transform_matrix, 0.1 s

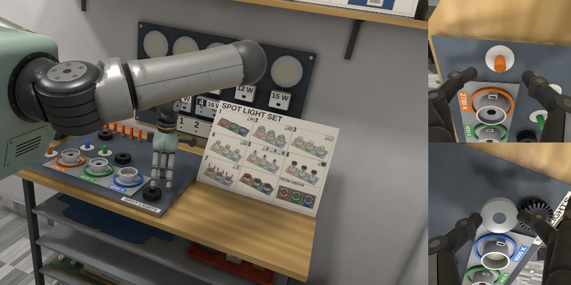R 451 -234 78, 0 0 -100, -92 -39 0, 43, tips 0 -32 145, 23 89 140, 0 29 146, -23 90 139. L 431 212 74, 1 0 -100, 100 0 1, 57, tips 0 38 145, 23 -102 129, 0 -37 147, -23 -101 131. Base. Camera -389 -651 626, 87 27 -41, 35 -93 13
right matrix: 0.389 -0.921 0.005 0.451 -0.921 -0.389 -0.003 -0.234 0.005 -0.003 -1.000 0.078; gripper: 0.043; thumb: 0.000 -0.032 0.145; index: 0.023 0.089 0.140; middle: 0.000 0.029 0.146; ring: -0.023 0.090 0.139
left matrix: -0.002 1.000 0.006 0.431 1.000 0.002 -0.001 0.212 -0.001 0.006 -1.000 0.074; gripper: 0.057; thumb: 0.000 0.038 0.145; index: 0.023 -0.102 0.129; middle: 0.000 -0.037 0.147; ring: -0.023 -0.101 0.131
base: 0.000 0.000 0.000

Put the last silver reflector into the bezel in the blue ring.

right matrix: 0.315 -0.949 0.003 0.441 -0.949 -0.315 -0.004 -0.193 0.005 -0.002 -1.000 0.095; gripper: 0.029; thumb: 0.000 -0.022 0.143; middle: 0.000 0.016 0.143; ring: -0.023 0.086 0.142
left matrix: 0.000 1.000 0.004 0.431 1.000 0.000 -0.002 0.212 -0.002 0.004 -1.000 0.074; gripper: 0.058; ring: -0.023 -0.103 0.129
